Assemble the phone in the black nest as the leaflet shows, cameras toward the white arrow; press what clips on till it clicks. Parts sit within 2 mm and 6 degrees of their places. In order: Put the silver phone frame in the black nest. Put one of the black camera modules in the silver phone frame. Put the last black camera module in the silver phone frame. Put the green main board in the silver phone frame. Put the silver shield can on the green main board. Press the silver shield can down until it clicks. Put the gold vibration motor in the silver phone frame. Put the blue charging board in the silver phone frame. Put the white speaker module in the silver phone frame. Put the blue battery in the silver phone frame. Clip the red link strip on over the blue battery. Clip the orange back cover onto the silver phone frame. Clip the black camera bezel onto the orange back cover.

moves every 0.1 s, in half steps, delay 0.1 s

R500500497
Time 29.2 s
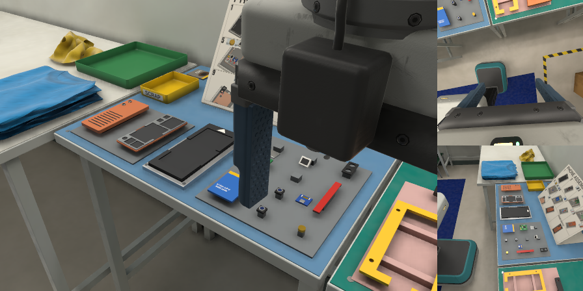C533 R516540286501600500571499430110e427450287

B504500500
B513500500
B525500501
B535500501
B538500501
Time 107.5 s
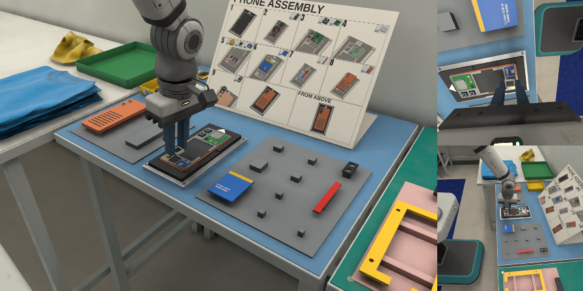C533 R476602405493600503433497426021e452469355

R496516499495490490500
hold
hold
R500498500501500498500
hold
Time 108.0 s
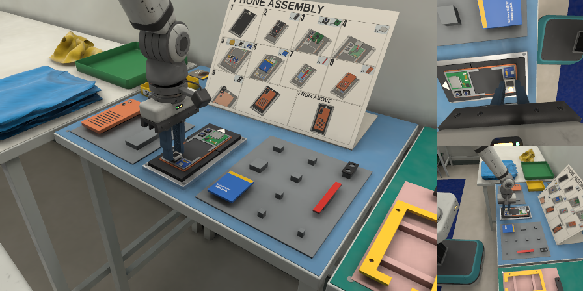C533 R475605405499600500438499422021e450470358

hold
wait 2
R498504499
R497508500
R497510500
R499508502
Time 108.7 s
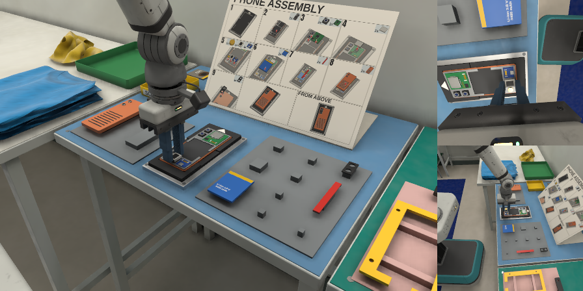C533 R475606405499600500438499422021e450471358

R500506500
R500506500
hold
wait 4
R500502500499500502515
R500500500499500502507
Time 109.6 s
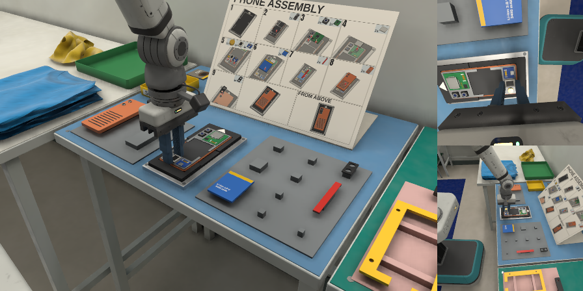C533 R475607405499600500438500422021e450471359

hold
hold
hold
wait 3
R501486498500494500540
R504474498500486500500
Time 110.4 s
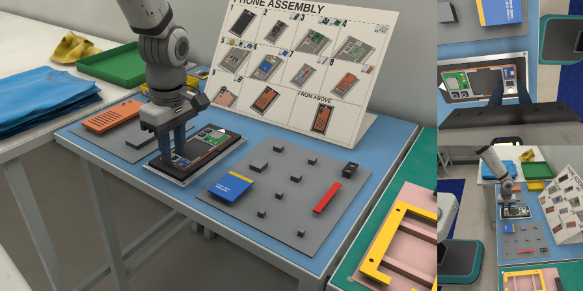C533 R475607405499600500438499422028e450471359

R512468492500470500500
R523474483500456500500
R535480475500442500500
R543482468500436500500
R547488464500432500500
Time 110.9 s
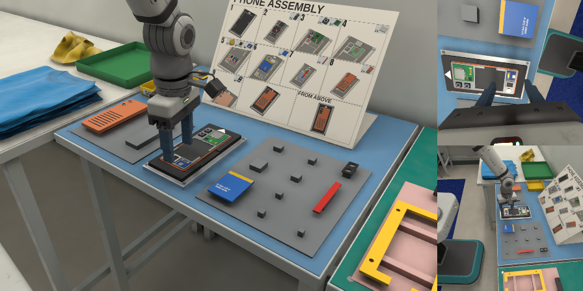C533 R479601402499600499463499407066e450468354

R548492462500432500500
R551496462500432500500
R551498462500432500500
R551502462500432500500
R550506464501432498500
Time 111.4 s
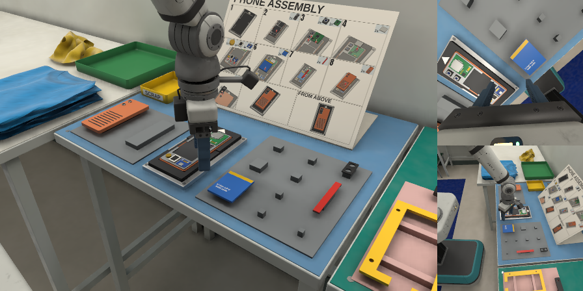C533 R492599393500600499521499402068e456467348

R546508468501436498500
R539510470500440500500
R531514476500448500500
R523516483500458500500
R512516492500470500500
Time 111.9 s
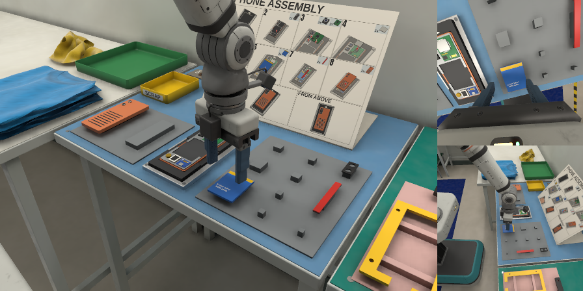C533 R503601384500600500571500430068e463469345

R505516497500480500500
hold
R501504498
hold
hold
hold
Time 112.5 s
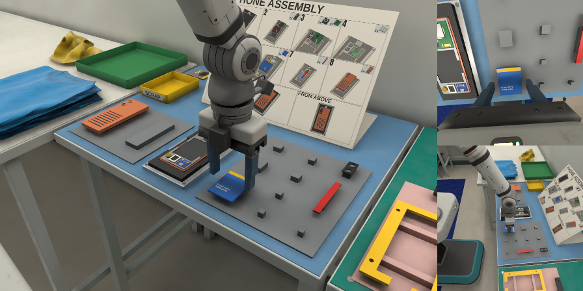C533 R504604383500600500579500439068e465470346

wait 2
R500508500500498500500
R499516502
R499518502
R500514500
hold
R500506500
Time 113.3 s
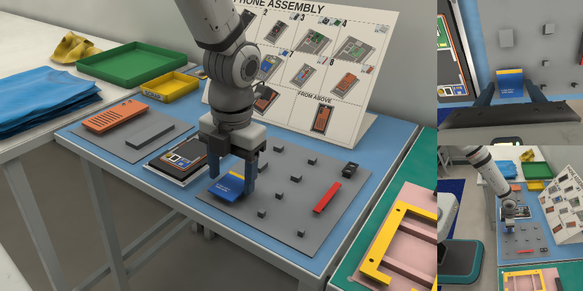C533 R504607384500600500579500439068e466472348

hold
hold
hold
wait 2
R500500497501500498481
hold
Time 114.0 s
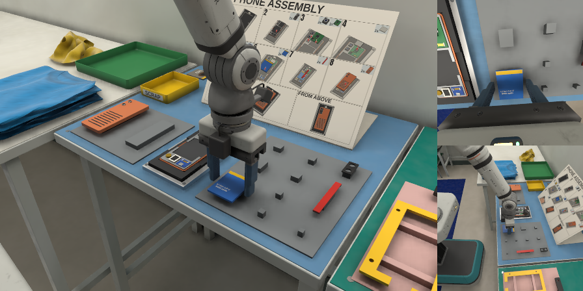C533 R504608384501600500579500439066e466472348

hold
hold
hold
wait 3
R496480507
R489462519
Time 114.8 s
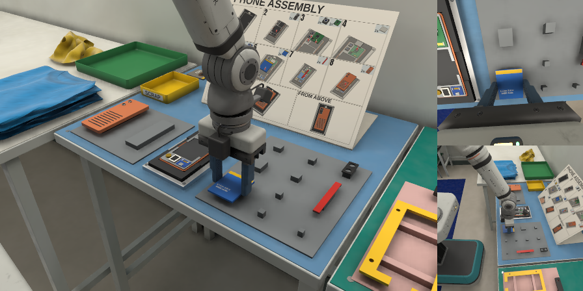C533 R504608383501600500579500439055e466472348

R471456546
R451466572
R438482594497502500500
R435494600
R440506591
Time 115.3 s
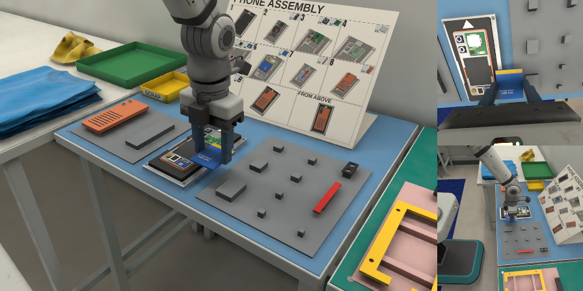C533 R494600399501600499579499439055e458469351

R452516575
R468522549
R484526528
R494518510
R497508503
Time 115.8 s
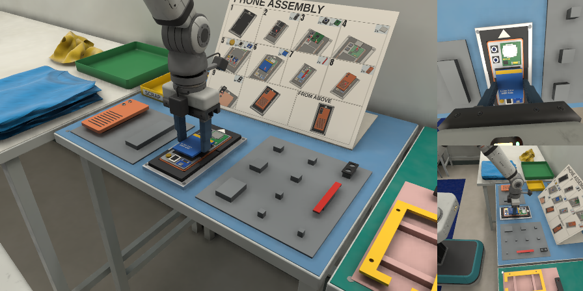C533 R485605414501600499579499438055e454475362

hold
hold
hold
R500498500
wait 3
R500502500
R500506500
R500508500
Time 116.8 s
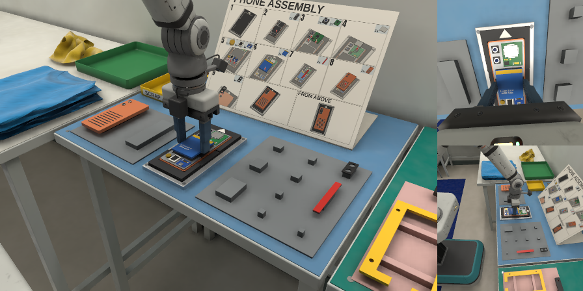C533 R485605414501600499579499439055e454475362

R500506500
R500506500
hold
R500504500
hold
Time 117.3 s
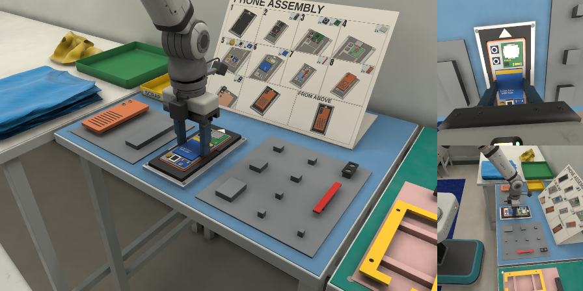C533 R485607414501600500579499439055e454476363

hold
hold
hold
R500502500500502500515
R500500500500502500507
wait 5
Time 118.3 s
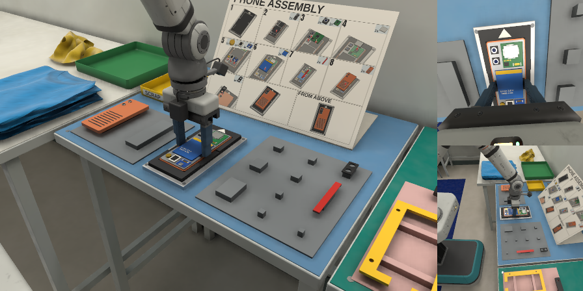C533 R485607414501600500578499438062e454476363

hold
R507480495
R516464487
R542456473500498500500
R569466457
R595476445
R607482437
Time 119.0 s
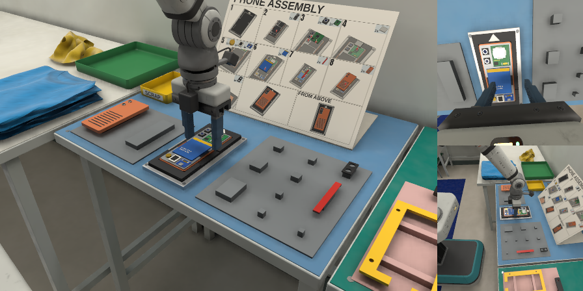C533 R492600409501600500579499439062e456473357

R611488432
R613494431
R613498431
R611502432
R607508434500500500500
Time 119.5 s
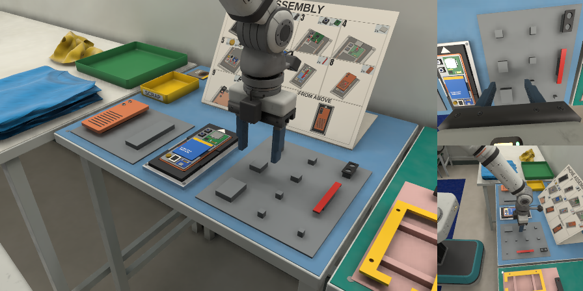C533 R523597390501600500579499439062e473475346

R600512439
R587516448
R569520459
R545524473
R526526482
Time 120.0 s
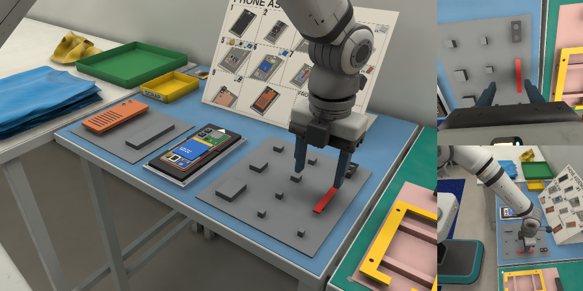C533 R545601377500600500579500439062e485482341

R511516494501498498500
R504508498
hold
hold
hold
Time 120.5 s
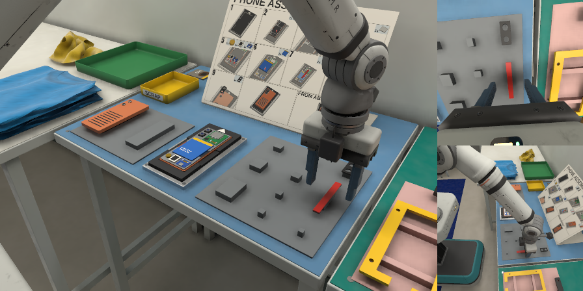C533 R547604375501600500579500439062e486484341

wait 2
R498508499498500499462
R498518499
R500520500
R500514500
R500508500
R498506499
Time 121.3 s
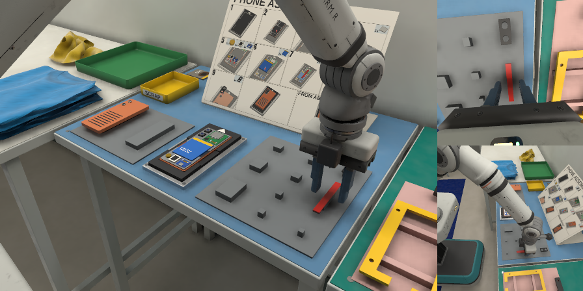C533 R547607375501600500579499439034e487485342

hold
R500500500
hold
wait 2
R500500500500500500484
hold
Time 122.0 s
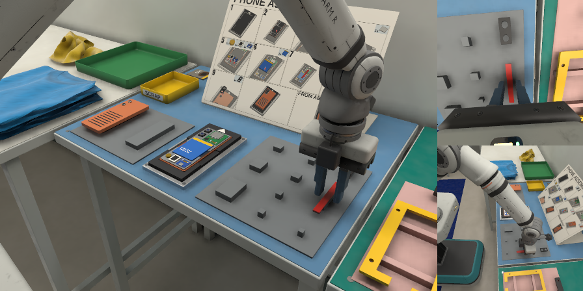C533 R547608375501600500579499439024e487486342

hold
hold
hold
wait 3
R496480502
R486462507
